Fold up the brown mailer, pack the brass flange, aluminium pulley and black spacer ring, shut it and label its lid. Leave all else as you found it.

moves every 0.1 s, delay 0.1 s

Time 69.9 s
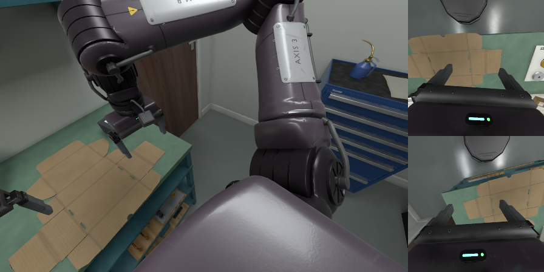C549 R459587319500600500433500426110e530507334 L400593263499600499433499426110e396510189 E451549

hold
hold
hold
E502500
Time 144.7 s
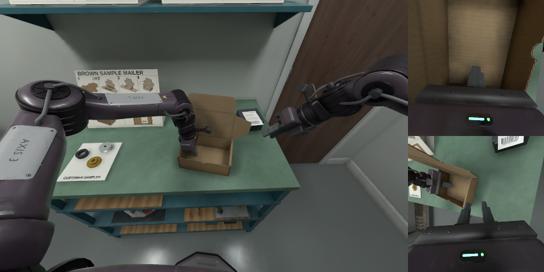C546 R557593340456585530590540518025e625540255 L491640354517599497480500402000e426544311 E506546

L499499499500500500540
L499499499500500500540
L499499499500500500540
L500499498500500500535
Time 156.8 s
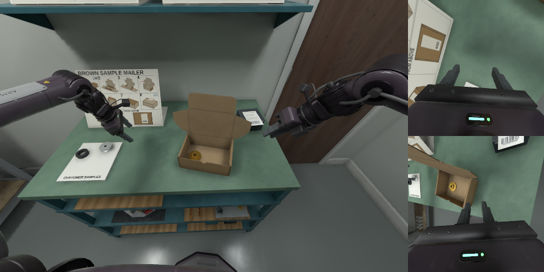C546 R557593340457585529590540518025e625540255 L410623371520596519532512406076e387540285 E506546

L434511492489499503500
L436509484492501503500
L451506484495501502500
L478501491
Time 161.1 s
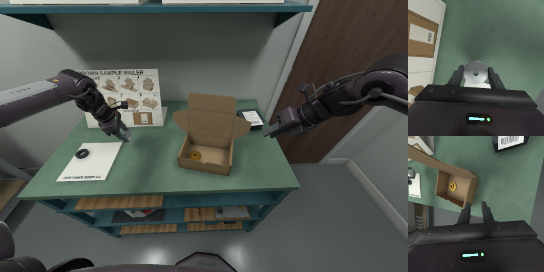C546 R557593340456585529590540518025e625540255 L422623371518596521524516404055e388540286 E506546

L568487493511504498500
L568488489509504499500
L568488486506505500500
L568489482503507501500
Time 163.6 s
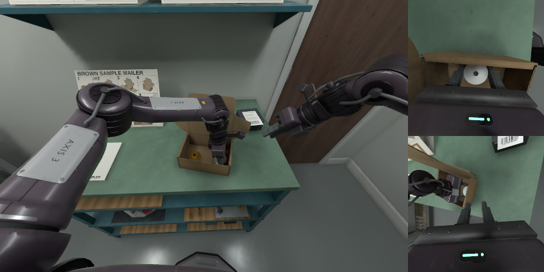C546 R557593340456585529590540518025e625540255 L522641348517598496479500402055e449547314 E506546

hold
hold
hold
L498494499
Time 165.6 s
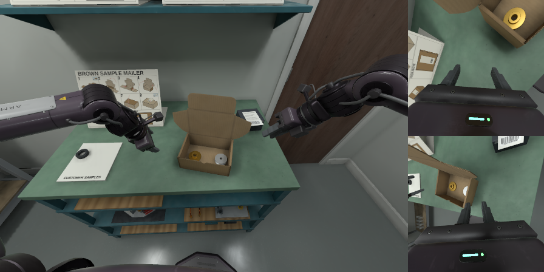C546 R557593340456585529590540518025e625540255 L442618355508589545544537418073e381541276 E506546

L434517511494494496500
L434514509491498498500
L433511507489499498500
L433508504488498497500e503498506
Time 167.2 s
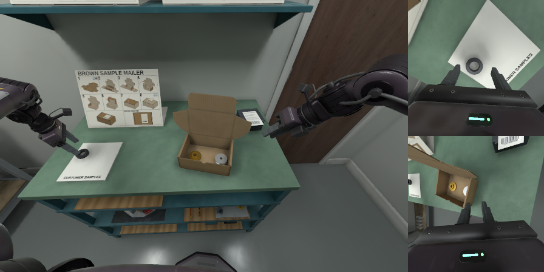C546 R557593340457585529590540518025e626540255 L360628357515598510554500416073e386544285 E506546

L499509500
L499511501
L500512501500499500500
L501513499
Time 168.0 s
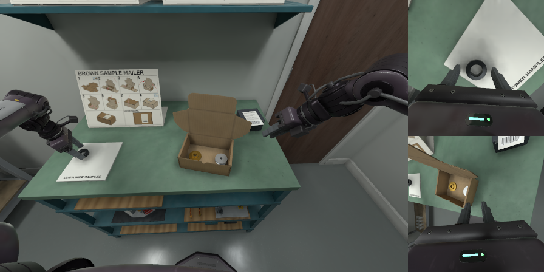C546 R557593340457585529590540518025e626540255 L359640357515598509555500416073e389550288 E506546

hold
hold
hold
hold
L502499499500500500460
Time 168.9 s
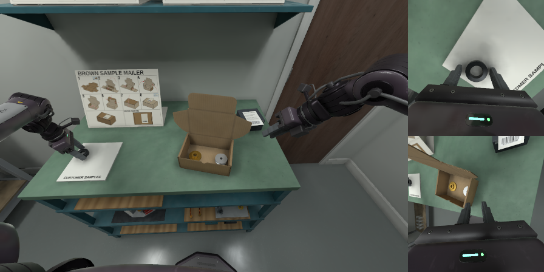C546 R557593340457585529590540518025e626540255 L359640357514599509555500416050e388550288 E506546

L501499499500500500460
L501498499500500500490
L502491498501500500490
L507485499501501500490
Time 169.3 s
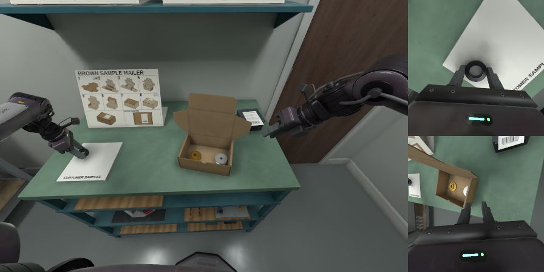C546 R557593340457585529590540518025e626540255 L359638357514599510555501416050e388550287 E506546

L530486503501504500500
L556491507501507500500
L567493506501508500500
L569493503502508499500
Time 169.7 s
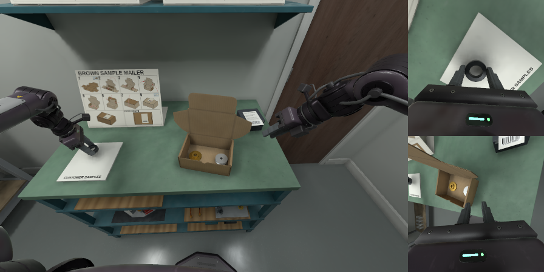C546 R557593340457585529590540518025e626540255 L379635360515598510547502412050e384546282 E506546

L569491499503508498500e495495492
L568488495504508497500e496494493
R500499498 L567486491504507497500
L566484489503507498500
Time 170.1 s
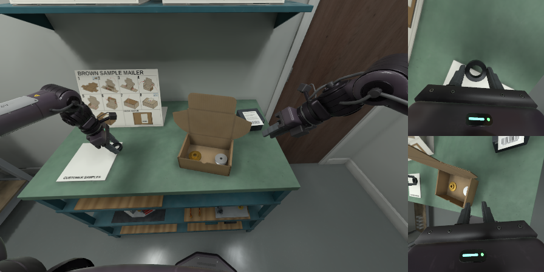C546 R557593340457585529590540518025e626540255 L412630358519597513536506407050e381545278 E506546

L565482488503508499500
L565480486502508499500
L565479484501509500500e510491514
L564479484501510500500e516488520
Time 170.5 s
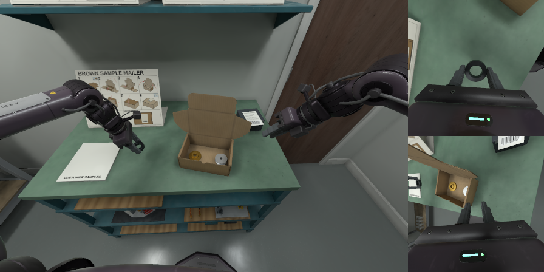C546 R557593340457585529590540518025e625540255 L440622352521597514523509403050e383542281 E506546

L563480484500510501500e522485525
L563481484498511502500e528485530
L565483486497512502500e536485534
L565488488497511502500e543486535
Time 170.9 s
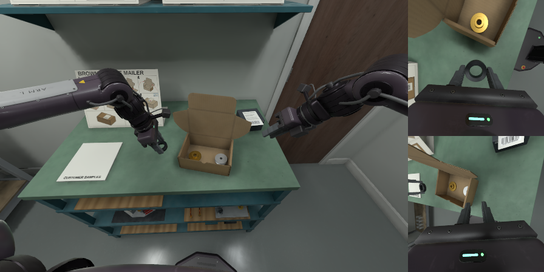C546 R557593340457585529590540518025e625540255 L465615346520598509508507401050e395536293 E506546

L566495493497511502500e550490535
L565505498497512502500e557495534
L560518506497512501500
L553531512498511501500
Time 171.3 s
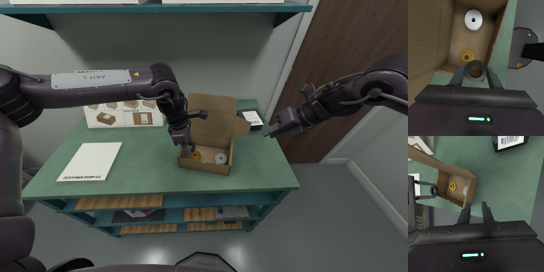C546 R557593340456585529590540518025e625540255 L493618346517598500490502400050e419533307 E506546

L540545514499509500500
L526551513500507499500
L511538508500504499500
L501520502
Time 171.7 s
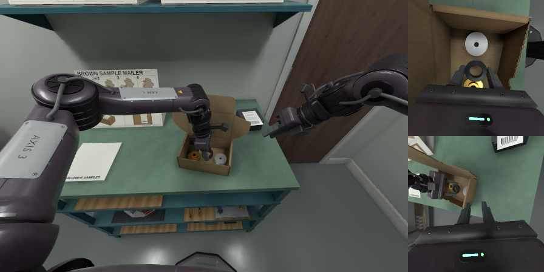C546 R556593340456585529590540518025e624540255 L507638350517598496479500402050e436543312 E506546

L497510500501500500500
L496509499
L498506499
hold
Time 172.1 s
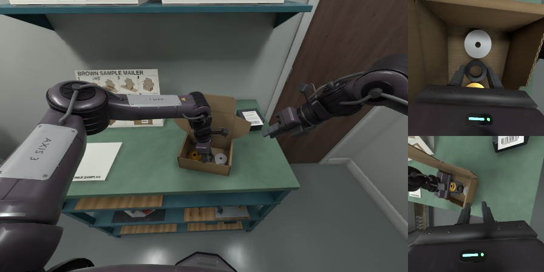C546 R557593340456585530590540518025e625540255 L507641351517599497479500402050e437545313 E506546

hold
hold
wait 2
L498499499
L497499500
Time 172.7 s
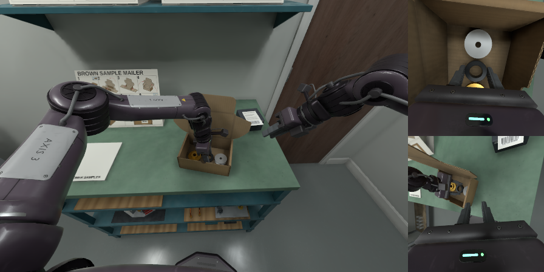C546 R557593340456585529590540518025e625540255 L506641351517599497480500402050e437545313 E506546

L497499500
hold
hold
R498488500501492495515 L499499499500500500518
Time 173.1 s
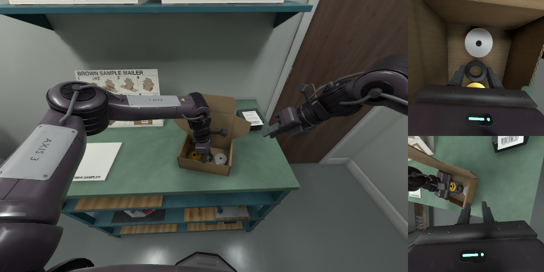C546 R557593340456585529590540518025e625540255 L506641351517599497480500402050e436545313 E506546

R497477501501484491500 L499497499
R493474504500481491500 L498489499
R491476506499480492500e476468525 L497478498501500500500
R490477509498480493500e470461524 L491461496505500503500
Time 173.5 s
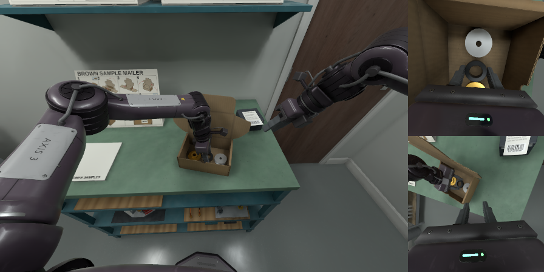C546 R555583342461590518586529543040e617530264 L506637351516599497480501402067e435543312 E506546

R490479511499480493500e464460523 L484446493510501506500
R488483512500480494500e459462522 L477440493516502509500
R486486514501480494500e456466521 L473441495519502512500e492450481
R486491517502480494500e456476522 L470443499516502511500e493450478
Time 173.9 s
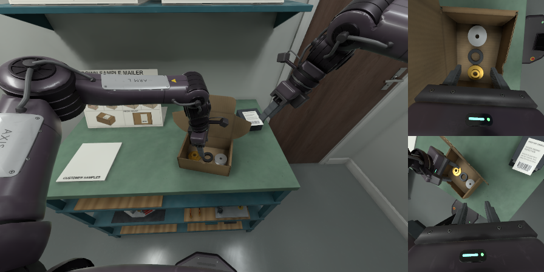C546 R550575348466594506571522567040e602513272 L497612349504598519476520405068e428524306 E506546

R487497518504480494500 L467446504509502507500e489457475
R487505518505480494500 L464451511499500501500e483471477
R488509517505481493500 L464456518491498495500e485481482
R490513515505481493500 L466466529484498491500e499490493
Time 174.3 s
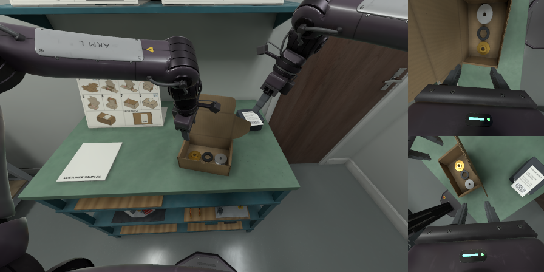C546 R545576356473596503552513585040e586509281 L484592353501597523475523406068e420510296 E506546

R492516512505481494500 L471476537481498490500e522495504
R496518508504484495500 L483492540485498491500e540502514
R500518505503486496500 L495504539490499494500e550513522
R501515502501489497500 L500508532493500496500
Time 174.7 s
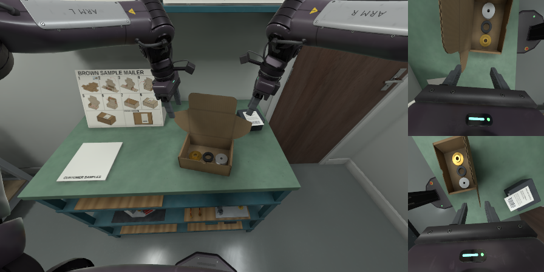C546 R543584361481598502525503597040e579509284 L474585371515599497479501402068e435510300 E506546

R500508499501494499500 L501504517497500498500
hold
L499499496
R499498497
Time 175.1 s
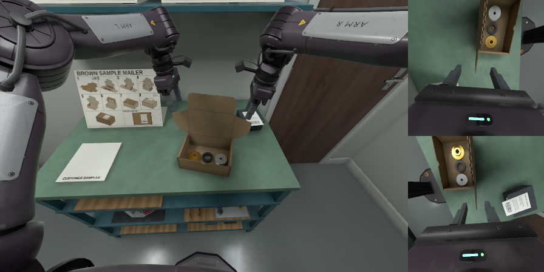C546 R542587361482598502520502598040e578510284 L474587376516598494479498402068e441514302 E506546

hold
hold
R501501500 L501502499
R502501500 L502502498
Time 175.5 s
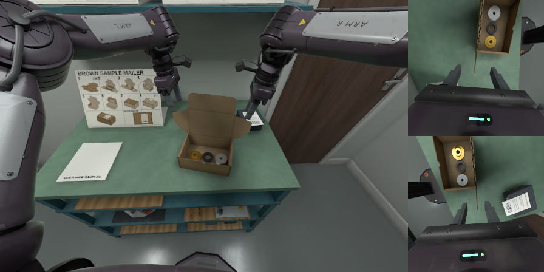C546 R543587362482598502520502598040e578510285 L474587376516599495479498402068e441514303 E506546

hold
hold
hold
hold
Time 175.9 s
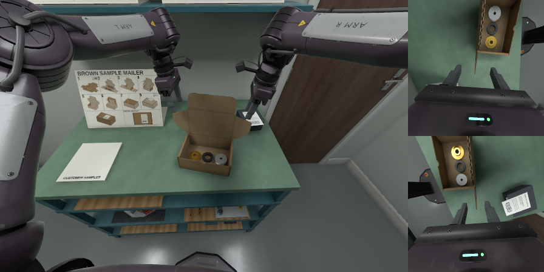C546 R543587362482598502520502598040e578510285 L474587376516599495479498402068e441514303 E506546

R498508498499501499496 L501507499499500500468
R496516498498501499500 L503515499498501500500
R496518499499501500500 L503518498
R497518500 L502518497
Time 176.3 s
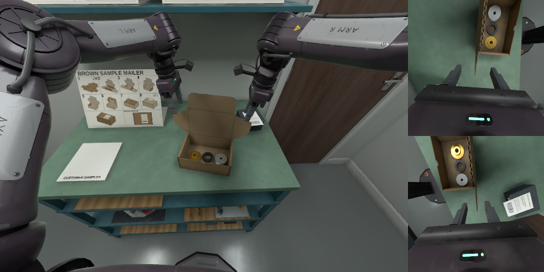C546 R542591362483599500521504598040e577513287 L475591377516598493478496402068e442517305 E506546

R497517498 L502517496
R496516497 L503515496
R498509498 L502509497
hold
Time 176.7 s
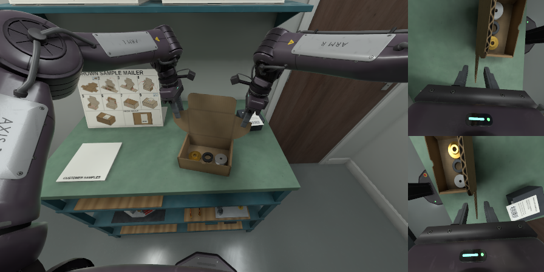C546 R540599362483599500522503598036e579516289 L476599376516598493478496402036e440519306 E506546

hold
hold
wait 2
R500498497 L499498497
L499498496
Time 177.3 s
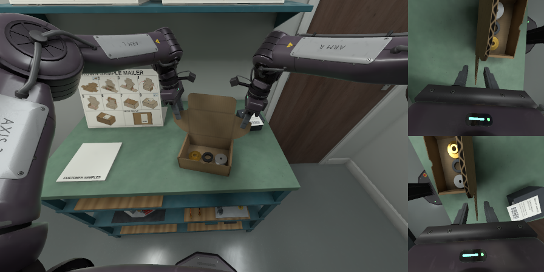C546 R540599362483599501522503598036e579516288 L476599376516598493479496402036e440519306 E506546

hold
hold
hold
R500500498500500500464 L500500498500500500464
hold
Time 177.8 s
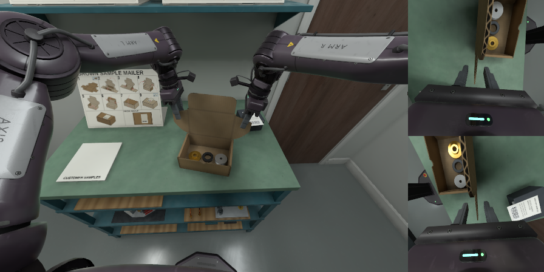C546 R540599361483599500522503598036e579516288 L476599375516598493479496402036e439519306 E506546

hold
hold
hold
hold
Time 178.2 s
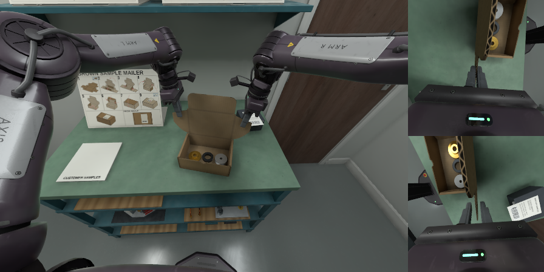C546 R540599361483599501522503598005e579516288 L476599376516598493479497402002e439519306 E506546

hold
hold
R500499498499503500500 L500499497499496500500
R499499497497512500500 L500499496498487501500
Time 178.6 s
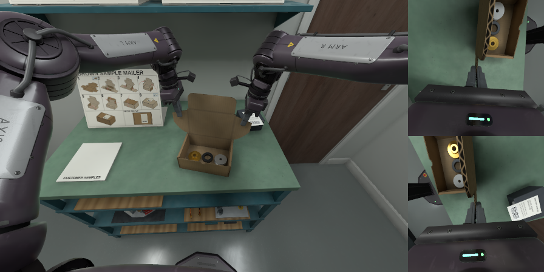C546 R540599361483599500524504597002e579516288 L476599375516598493481496402002e439519306 E506546

R498498495496521499500 L500499495496479502500
R497498495495525499500 L500498494496476503500
R497499494496525499500 L501499493497475503500
R496499492500525498500 L502500490500475502500
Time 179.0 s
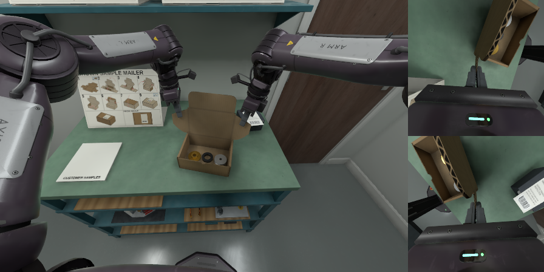C546 R539599360484599501559509580002e580518289 L477598374515599495520492402002e437520306 E506546

R494499490503526498500 L501499487503474501500
R493499489504525498500 L502499486504474501500
R493499490503525498500 L502499488503475500500
R493500492503525499500 L504500489503475499500
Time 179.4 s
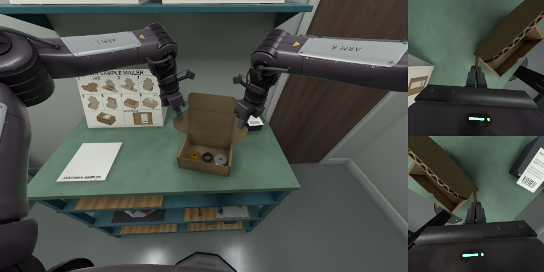C546 R536598356491599511585502552002e586519287 L477598369514599507556498417002e424521304 E506546

R493500492504525499500 L505500490504475499500
R492500492504525499500 L505500489504475499500
R492500492504525500500e494495500 L505500489504475498500
R492501493506525500500 L505501489504475497500
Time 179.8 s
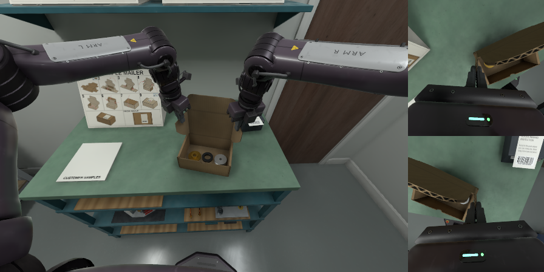C546 R533599354497598519598499521002e586518287 L479599365511598517580502440002e417523302 E506546

R492501493507525501500 L505501490505476497500e494502498
R492502493507524501500e492498503 L506502490506476496500e498496497
R492503492509523501500e489492501 L505503489507476495500e496497496
R492505489514520501500e492494500 L504506487512480494500e489503496
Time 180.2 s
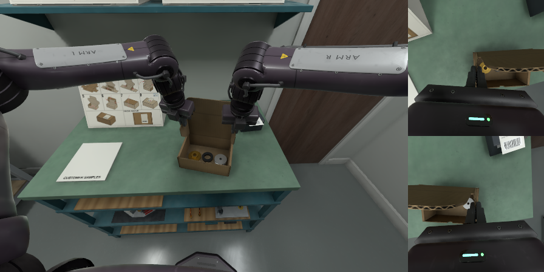C546 R530600351505595530599499484002e583516287 L481600362508595531596501474002e414522300 E506546

R493509486519515499500 L501509484517485493500e482511495
R495512483522508497500 L499512483521492493500e476517493
R496514482523503496500 L497514483522498494500
R497516483524501495500 L497516484523500495500
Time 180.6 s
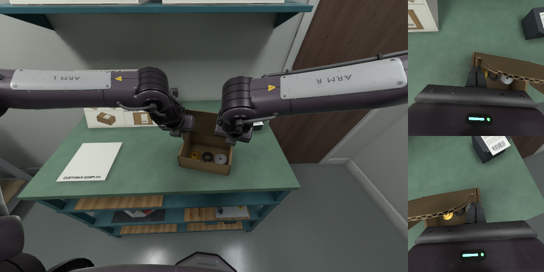C546 R527606344515577562596504471002e580515288 L481606355512576564599496486002e404528297 E506546

R498516486523500495500e458500512 L497516486523500495500
R499515490519499495500e451497509 L498515490519501497500
R500512492515498495500e449500506 L499512492515502498500
R500511493514498496500e448505504 L499510493513502499500
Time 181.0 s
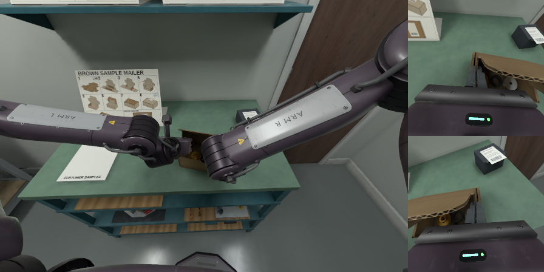C546 R527613340519555581597504475002e560515292 L480612350517554582598495483002e399537295 E506546

R500507495509499498500e463506502 L498506495508501500500
R500502497e484504500 L499501497503500500500
Re498502500
L502499500
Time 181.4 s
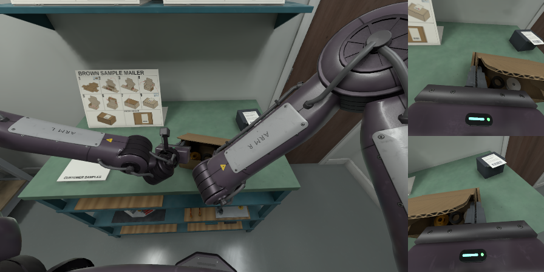C546 R526614340519551584597504476002e550516293 L480614350517549585598496482002e397537295 E506546

hold
hold
L501499500
L502499501
hold
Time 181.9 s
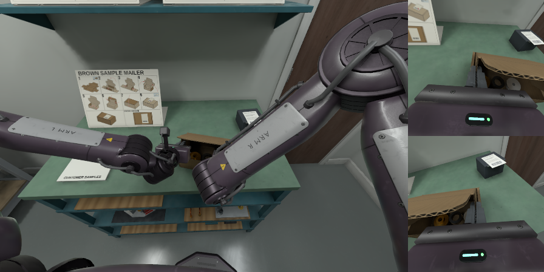C546 R527614340519551584597504475002e550516293 L480613350518550585598496482002e397537295 E506546

hold
R501500498501500501531 L502500499500500500540
L502499499500500500540
L501499499500500500540
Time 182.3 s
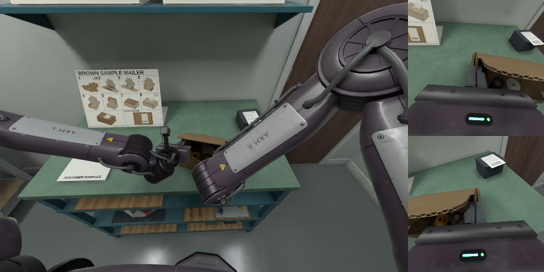C546 R527614340520551584597504475002e550516293 L480614350518549585598496482002e398537295 E506546

L501499499500500501540
R500499499 L501499498500500501540
L501500498500500500540
L500500499500499500540
